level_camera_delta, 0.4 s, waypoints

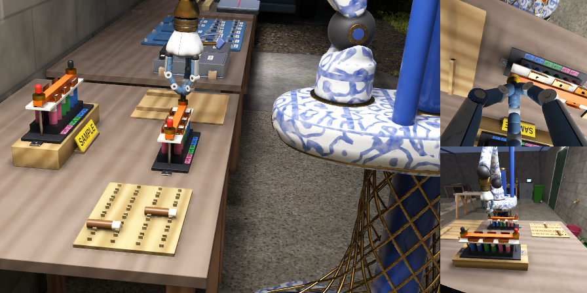R -70 429 1381, -1 100 1, -27 0 -96, 0, tips 0 -6 146, 7 5 147, -7 5 146. Base. Camera 557, 2 39 92, 100 -5 0

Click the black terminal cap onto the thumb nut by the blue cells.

R499483499500500500532t500478501i517509500m483509500 B500500500
